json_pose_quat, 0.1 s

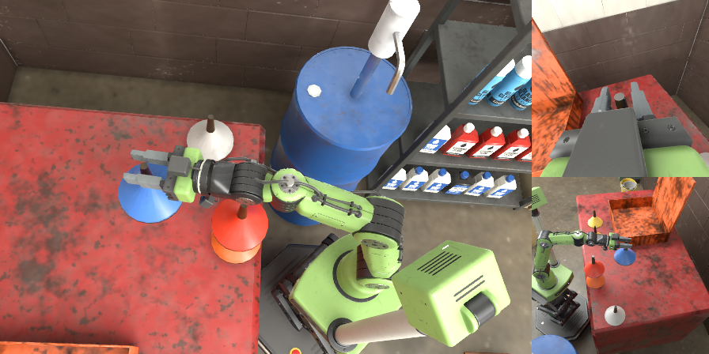R 499 340 411, 79 59 -17, 60 -80 0, 38. Camera 144 463 1227, 20 -34 -92, -68 -72 12
{"arm": {"position": [0.499, 0.340, 0.411], "rotation": [0.202, -0.725, -0.242, -0.612], "gripper": 0.038}}

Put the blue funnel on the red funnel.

{"arm": {"position": [0.464, 0.304, 0.438], "rotation": [0.212, -0.722, -0.255, -0.607], "gripper": 0.001}}
